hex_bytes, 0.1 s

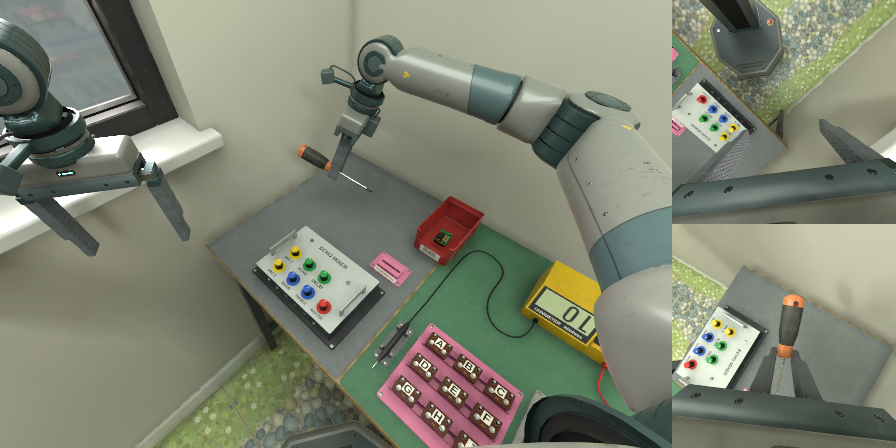R 0 456 569, -31 95 -1, 34 13 93, 26. L -313 371 292, 0 100 1, -98 0 -21, 128. Base. Head -12 49. Camera 627, 0 75 66, 100 0 0

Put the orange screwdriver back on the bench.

83F8858217DD7B7863FFF800800800800800800009800800800800800
